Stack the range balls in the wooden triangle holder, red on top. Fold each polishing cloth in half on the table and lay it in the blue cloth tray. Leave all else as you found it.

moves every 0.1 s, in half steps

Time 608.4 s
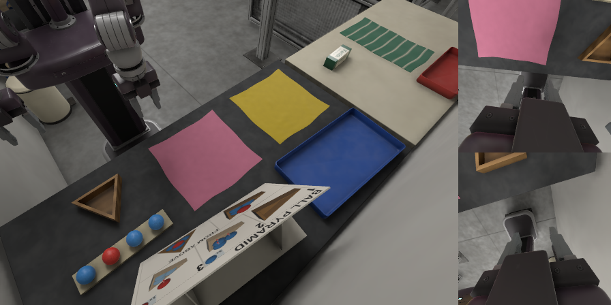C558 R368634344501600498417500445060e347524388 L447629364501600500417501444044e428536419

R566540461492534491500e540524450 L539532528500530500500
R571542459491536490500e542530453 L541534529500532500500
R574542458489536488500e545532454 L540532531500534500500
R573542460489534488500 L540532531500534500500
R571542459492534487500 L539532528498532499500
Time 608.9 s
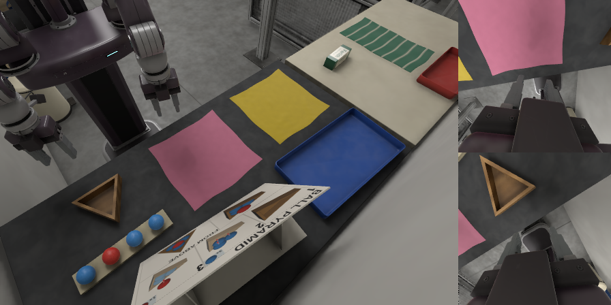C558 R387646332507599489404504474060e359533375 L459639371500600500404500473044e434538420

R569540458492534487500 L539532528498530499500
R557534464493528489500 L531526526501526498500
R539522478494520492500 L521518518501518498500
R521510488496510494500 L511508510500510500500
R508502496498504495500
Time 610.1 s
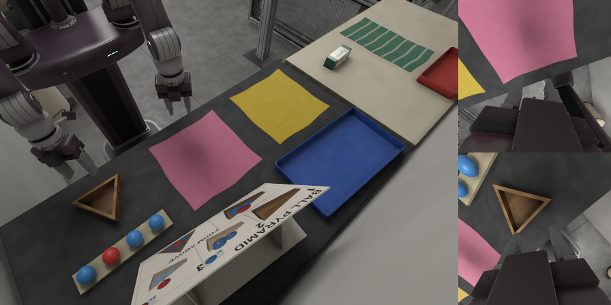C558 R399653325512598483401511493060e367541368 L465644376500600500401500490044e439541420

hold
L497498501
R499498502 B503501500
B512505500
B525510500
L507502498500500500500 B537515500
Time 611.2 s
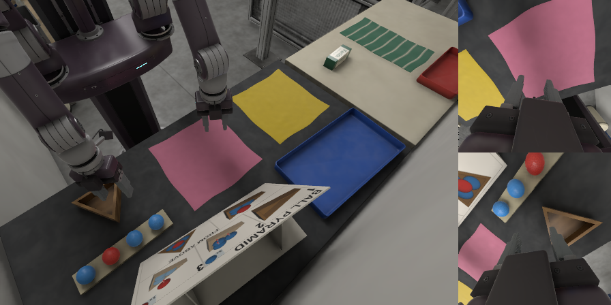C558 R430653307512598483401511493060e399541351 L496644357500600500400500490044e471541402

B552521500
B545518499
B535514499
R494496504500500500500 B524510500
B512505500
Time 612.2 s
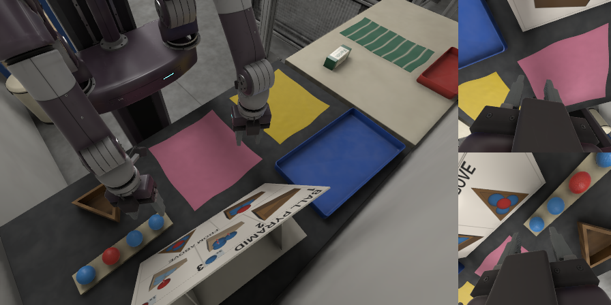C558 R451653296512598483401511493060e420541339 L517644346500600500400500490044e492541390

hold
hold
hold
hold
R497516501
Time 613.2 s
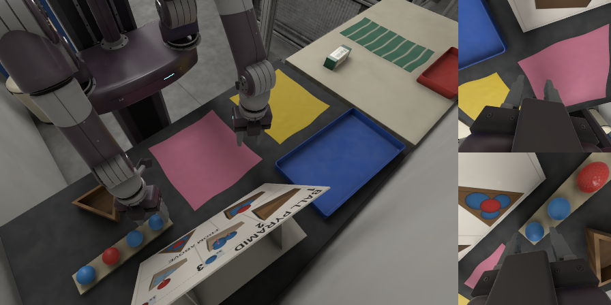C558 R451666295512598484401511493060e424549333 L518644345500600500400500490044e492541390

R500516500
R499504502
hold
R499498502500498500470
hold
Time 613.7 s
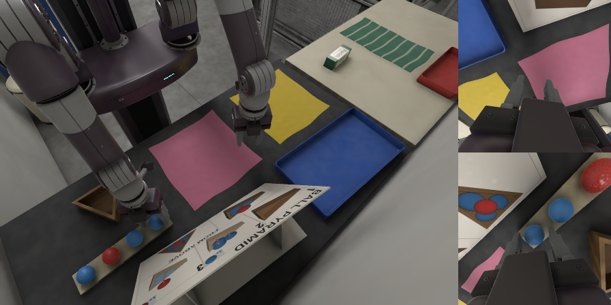C558 R451668294512598483401511493056e425551332 L517644346500600500400500490044e492541390

hold
hold
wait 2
R499482504
R495462509500498500500
R486438516501494503500
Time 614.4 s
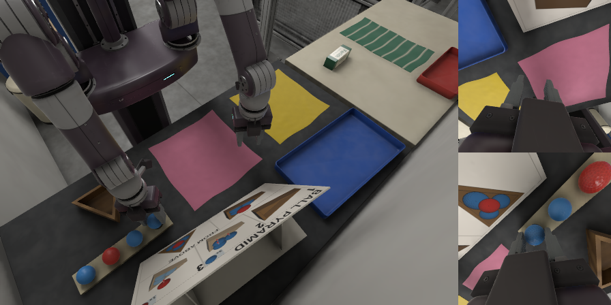C558 R450665295512598483401511492041e423548334 L518644345500600500400500490044e492541390

R473422523501488504500
R450436536504478508500
R430466546507470511500
R418488548506466513500
R414500549506464513500
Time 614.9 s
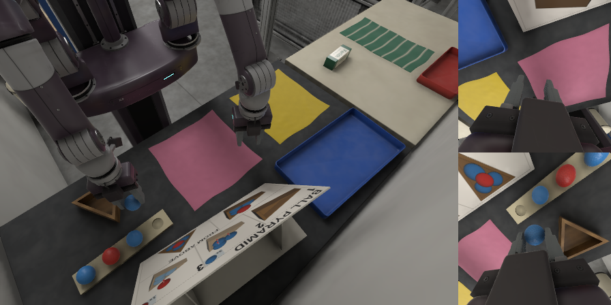C558 R436652304509599489404505471041e413536343 L517644346500600500400500490044e492541390

R414504549509466511500
R413504551509466511500
R416504550509466511500
R421502547508468509500
R439502536506476508500
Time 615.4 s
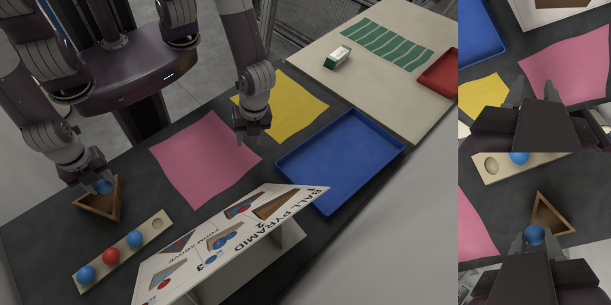C558 R416653316503600497416501445041e403532346 L517644345500600500400500490044e492541390

R460502524504484506500
R481500513503490503500
hold
R499498504
hold
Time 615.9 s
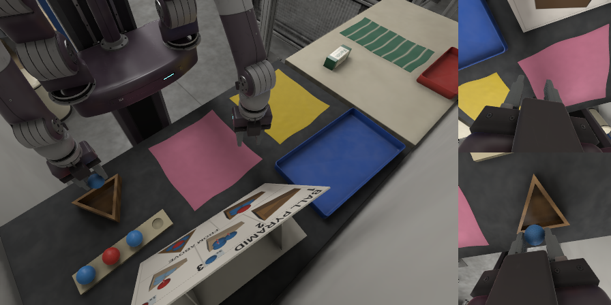C558 R409653320501600500423500436041e401532347 L518644345500600500400500490044e492541390

R499500502
R503510497
R508524494
R511538493
R510546495500500500500
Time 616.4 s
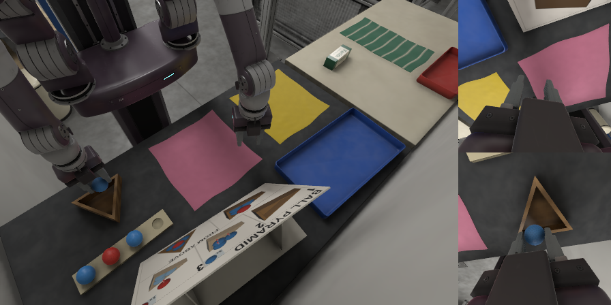C558 R411659319500600500423500436041e403536342 L517644345500600500400500490044e492541390

R507538498
R502526501
R499510502
R499502502500500500512
hold
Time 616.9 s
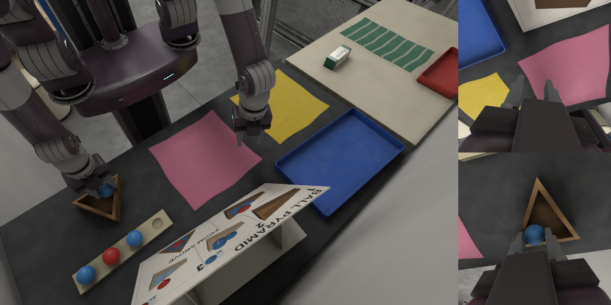C558 R411665318500600500423500436053e405541337 L517644345500600500400500490044e492541390

hold
hold
hold
hold
R499482502
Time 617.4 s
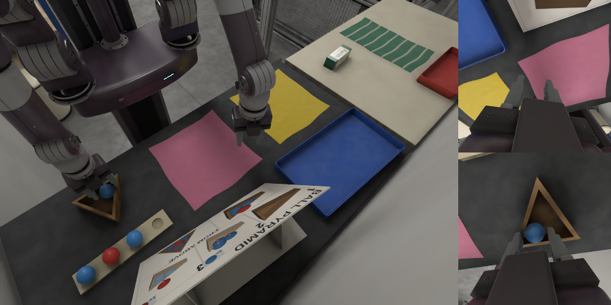C558 R411665318500600500423500436053e405541337 L517644345500600500400500490044e492541390

R500464500
R511444485
R525436468499500502507
R544458445
R559486425500500500500
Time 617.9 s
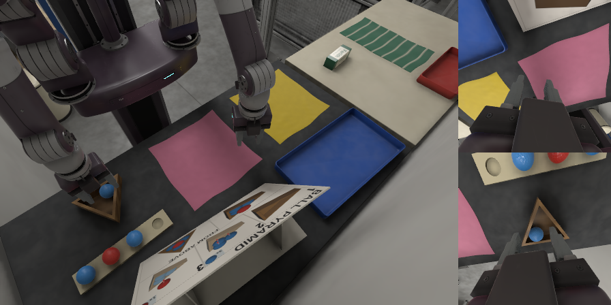C558 R418653309499600500423499436060e405534342 L517644346500600500400500490044e492541390

R566502417
R566504417
R563502420
R559502425
R545502443
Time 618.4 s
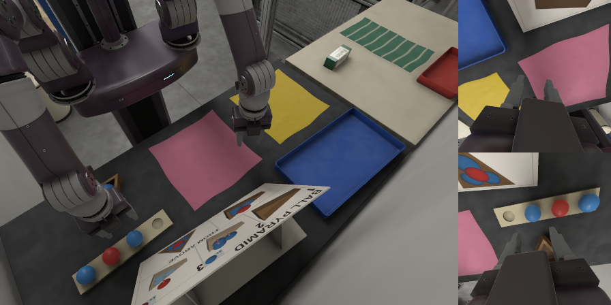C558 R435654287499600501423500436060e415544330 L517644345500600500400500490044e492541390

R529500463
R514500484
hold
hold
hold
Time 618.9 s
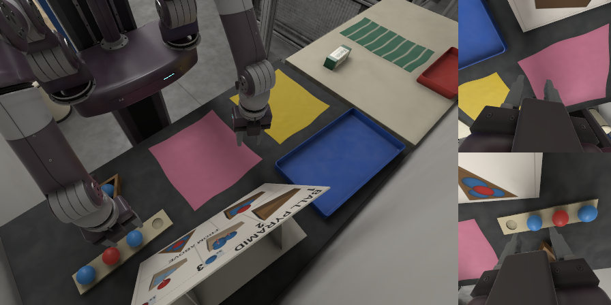C558 R438654284500600500423500436060e417547327 L517644346500600500400500490044e492540391

R500512500
R500530500
R501546498
R500554500498500499500
R499546502
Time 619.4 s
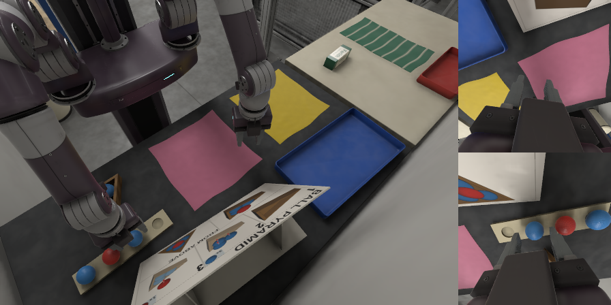C558 R438665283500600500423500436060e418553324 L518644345500600500400500490044e492541390

R499532502
R499514502
hold
hold
R499498502500500500470
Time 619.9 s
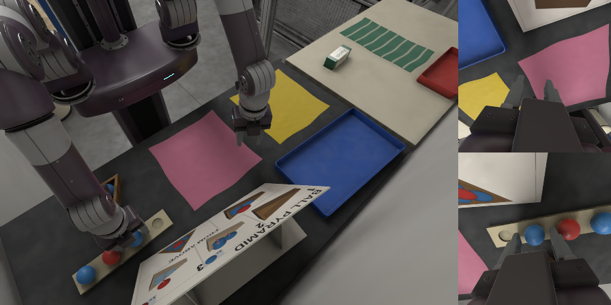C558 R438668283500600499423500436059e419555322 L517644345500600500400500490044e492541390

hold
hold
hold
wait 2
R499484502
R499468504
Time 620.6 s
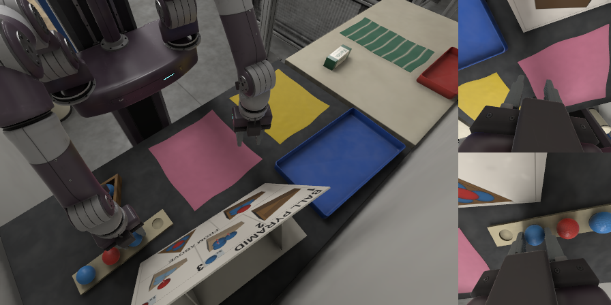C558 R438666283500600499423500436041e419555323 L517644345500600500400500490044e492541390

R496442505
R490424511
R470436532
R448460554
R433482566
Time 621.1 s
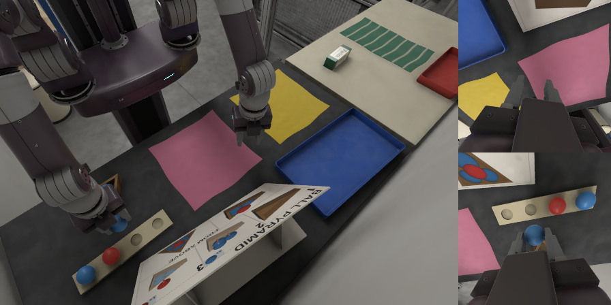C558 R430652291500600499423499436041e413542331 L517644345500600500400500490044e492541390

R428498569502502501500
R431504567
R436504563
R454502548
R470500532
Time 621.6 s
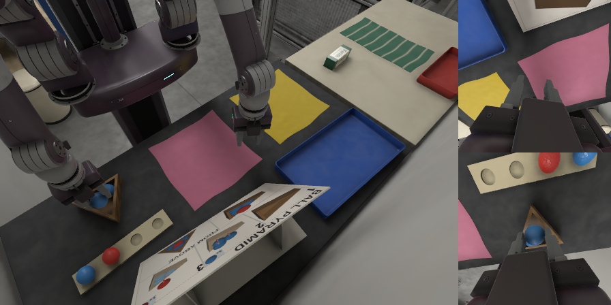C558 R415653306500600499422500437041e404535339 L517644346500600500400500490044e492541390

R486500516
hold
hold
R499498502
R497500501
R497510501
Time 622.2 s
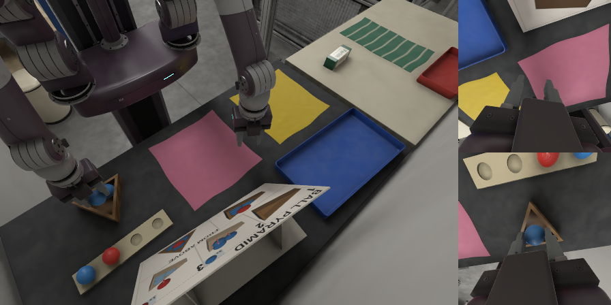C558 R413654307500600500422500437041e403535340 L517644345500600500400500490044e492541390

R499524502500498500500
R499538502
R500542500
R499536502
R499524502
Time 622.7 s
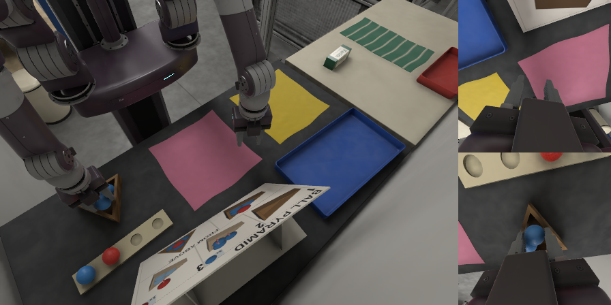C558 R413662307500600500423500436041e405541334 L517644345500600500400500490044e492541390

R499510502
R499502502500500500512
hold
hold
hold
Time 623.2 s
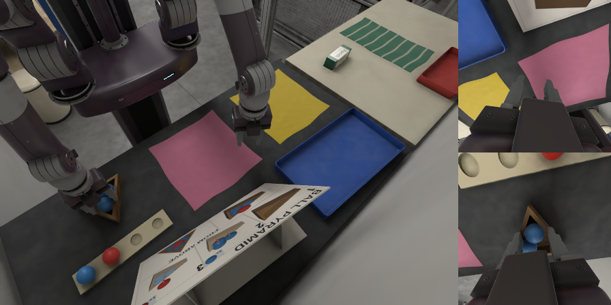C558 R413665307500600500423500436053e405543332 L517644345500600500400500490044e492541390

hold
hold
R499480502500498500500
R500462500500494500500
R499444485498484499500
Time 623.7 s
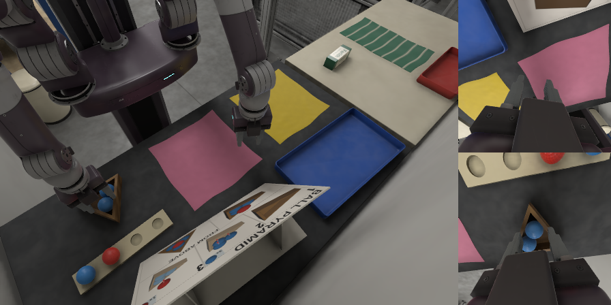C558 R413660307500600500425500433053e405540335 L517644345500600500400500490044e492541390

R498438461496474499507
R497460440496468501500
R496490425496464501500
R494502418494462500500
R494502418493460502500
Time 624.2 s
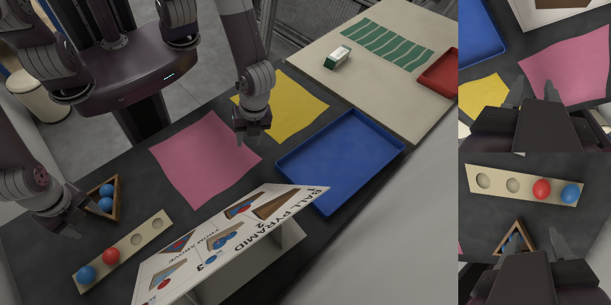C558 R412653288501600496450497413060e402539332 L518644345500600500400500490044e492541390

R495502420493460502500
R496502418493462502500
R495502420493464502500
R496502425492464504500
R498502442493472502500
